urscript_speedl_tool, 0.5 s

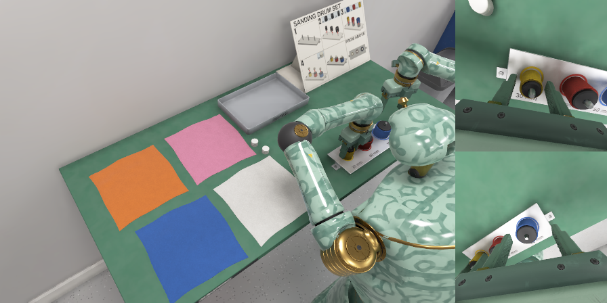R 592 844 928, 0 100 -1, 96 0 26, 72. L 428 916 784, 1 100 0, 81 -1 58, 53. Base. Camera 958, 0 76 65, 100 0 0

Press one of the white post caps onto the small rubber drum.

speedl(in_tool([0.000, 0.000, 0.000, 0.00, 0.00, 0.00]), a=5) # right
rq_move(87) # right
speedl(in_tool([0.039, -0.035, -0.119, 0.00, 0.00, 0.00]), a=5) # left
rq_move(132) # left
set_base([0.000, 0.000, 0.000])
